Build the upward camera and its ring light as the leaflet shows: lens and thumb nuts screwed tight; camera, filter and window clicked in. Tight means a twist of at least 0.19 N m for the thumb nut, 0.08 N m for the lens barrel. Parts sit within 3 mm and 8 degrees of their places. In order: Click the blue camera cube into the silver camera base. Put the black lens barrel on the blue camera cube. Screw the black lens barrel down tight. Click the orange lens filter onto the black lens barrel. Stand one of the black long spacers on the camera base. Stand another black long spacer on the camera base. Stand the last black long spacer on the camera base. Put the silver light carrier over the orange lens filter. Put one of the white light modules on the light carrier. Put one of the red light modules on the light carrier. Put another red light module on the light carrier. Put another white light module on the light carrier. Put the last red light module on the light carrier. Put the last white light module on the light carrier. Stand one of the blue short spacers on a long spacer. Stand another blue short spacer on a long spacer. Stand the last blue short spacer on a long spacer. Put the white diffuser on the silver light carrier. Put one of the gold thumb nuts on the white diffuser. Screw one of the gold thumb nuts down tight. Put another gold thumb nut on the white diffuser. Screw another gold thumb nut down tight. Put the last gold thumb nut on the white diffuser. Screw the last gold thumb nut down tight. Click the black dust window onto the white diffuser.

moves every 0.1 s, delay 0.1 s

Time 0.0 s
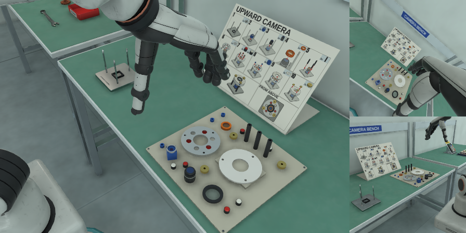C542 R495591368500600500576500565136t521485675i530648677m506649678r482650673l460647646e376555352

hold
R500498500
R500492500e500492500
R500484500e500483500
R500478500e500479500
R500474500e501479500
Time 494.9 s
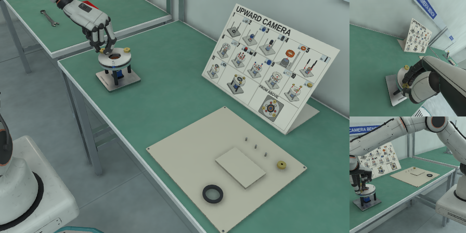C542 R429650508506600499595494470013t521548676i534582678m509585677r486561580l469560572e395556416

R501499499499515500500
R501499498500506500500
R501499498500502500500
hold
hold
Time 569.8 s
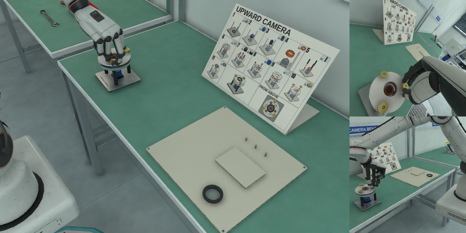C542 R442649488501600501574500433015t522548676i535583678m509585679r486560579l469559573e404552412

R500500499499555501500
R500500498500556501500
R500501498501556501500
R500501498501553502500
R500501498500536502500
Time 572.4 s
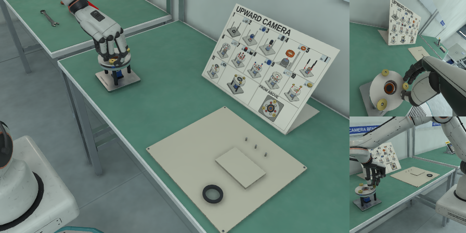C542 R441649488500600500590500455029t521541676i534592678m509592678r486557593l470556585e401545404

R501499498
Rt500503500i500496500m500495500
R501499498501502500500t500503500i500496500m500495500
R500499499501517500500i500496500m500495500
R499499499500535500500t500498500i500496500m500499500
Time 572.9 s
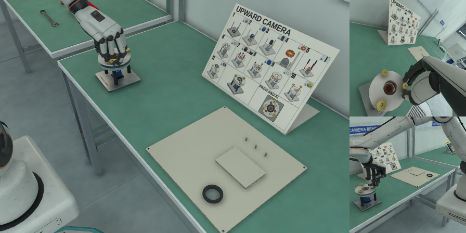C542 R442649488500600500587500451019t521545676i534586678m509585678r486557594l470556585e402546406

R499501500500546500500i500496500
R500502500500551501500t501503500i500499500m500497499
R501502499500552502500t501509499i499498499m499494498r500500497l500500497
R501502498500552502500t501513497i499496498m499492497r500500496l501500496
R501502498500551501500i499495498r500500496l501501496
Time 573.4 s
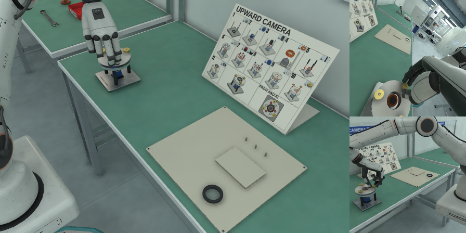C542 R442649488501600500516500401016t521546676i534584678m509584678r486557592l470556583e413566422

R501502497501548501500t501512497i499494498m500492497r500500496l501501496
R501501497501533501500t501511497r500500496
R500501498500513502500i499495499r500501496l500501497
Rt502512497i499496499r500501496l500501497
R500501498
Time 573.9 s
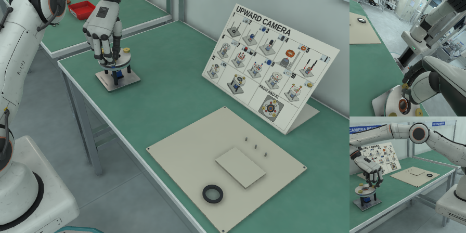C542 R442649488501600500458500409015t521546676i534582678m509583678r486558585l470558577e420571424

R500501498500500500500t501510497i499497499m500494498r499501497l500501498
Rt501504499i500499500m500498499r499500500l501500500
R500501498500499500500t500499500i500501500m500501500r500500502l500500502
R500499499501483500500t500499500i500501500l500499502
R500497499500463500500t500499500i500502500m500502500
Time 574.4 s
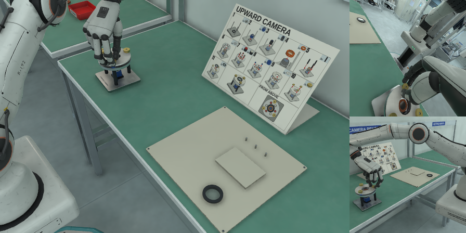C542 R442649488500600500468501405019t521544676i534584678m509585678r486558585l469558577e418570423

R499495499500452500500t500498500i500502500m500502500
R498495500500447499500t500496500i500505500m500505500
R498495499499446499500i500506500m500506500r500500503l501499503
R498496498499447498500t501499500l501498505
R499498498500448499500r500500503l501499505
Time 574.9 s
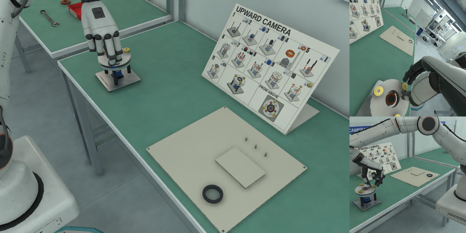C542 R442648488499600500561500420029t521541676i534591678m509592678r486558587l470556580e405554414

R499499498500451499500i500501500r500500503l501499503
R500500498500451499500r499500503l500500503
R500501498501452499500r499500503
R499500498501466499500r500500503
R499499498501487499500
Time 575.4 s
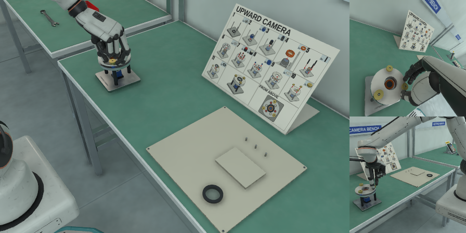C542 R442649487500600499600500492029t521541676i534591678m509592678r486558592l469556585e401538395

Rr500499502
R500499499501500500500
hold
hold
R500500499
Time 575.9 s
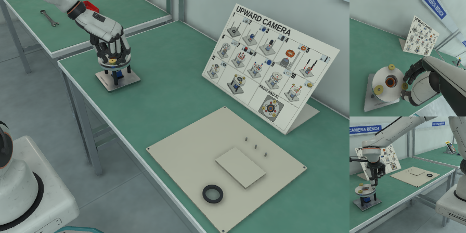C542 R442649488500600500600500494029t521541676i534591678m509592678r486557594l469556585e401537394

R501501499
R501501499
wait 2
Rt500503500i500497500m500495499
Rt500504500i500496500m500494499
Rt500504500i500495500m500495500
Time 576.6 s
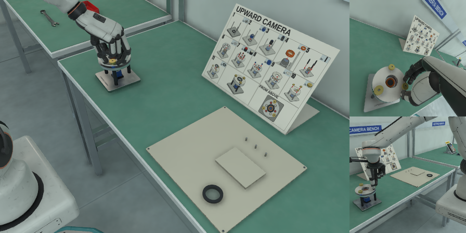C542 R442650488500600500600500494025t521543676i534590678m509589678r486557594l469556585e401538394

Rt500504500i500495500m500496500
Rt500499500i500495500m500496500
Ri500495500m500495500
R500500499t501510497i499496498m500496498r500500499l501500499
Rt502526492i498490496m499490495r500500496l501500496
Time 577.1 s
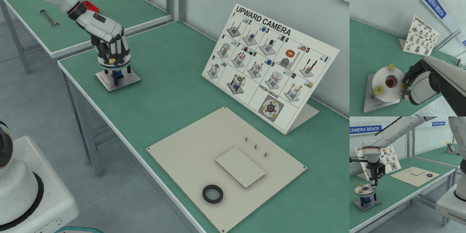C542 R442650488500600500600500494017t521544676i534583678m509583678r486557594l470556584e401538394

Rt504539485i496483493m499484491r500500496
Rt504539485i496482493m499483491r500500496l501501496
Ri496481493r500500496l501501496
Rr500501496
R500499499500505500500r500501496l500501497
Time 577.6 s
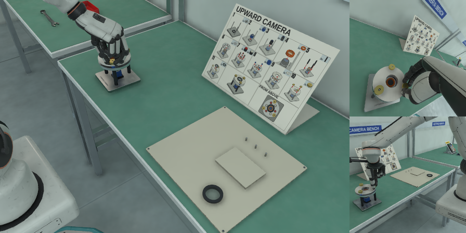C542 R442650488500600500600500494014t521548676i533583678m509582677r486557587l470557578e401538394

R500499499500519500500r500501496l500501497
R499499499500531500500
R500500499500537500500i497481492r500501497l500501497
R500500499500538501500
R501500499500538501500m499482491r499502498l500501498
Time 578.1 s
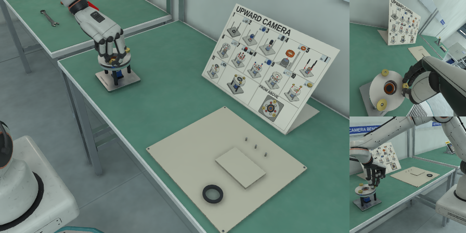C542 R442650488500600501582500443013t520548676i534583677m509583677r486558581l469559573e402547407

R501500499499534501500
R501500499499519500500
Rt508537485i496483493r500502498
hold
R501499498500500501500
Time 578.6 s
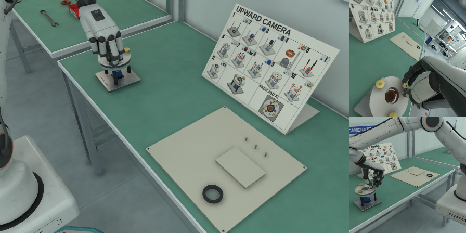C542 R442650488500600500560500420013t519548676i534582677m509584677r486561579l469559572e405554414

hold
hold
R501500498500523499500t509537484
R500500498500541499500
R501501498500531500500
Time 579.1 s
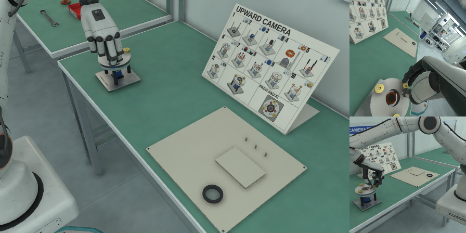C542 R442649488501600500534500406013t518548676i534582677m509584677r486561579l469559572e409561419

R501500498500512501500
Rt511537485m499481491
hold
R500500498500502500500
R500501498500514500500t512537485i496482493
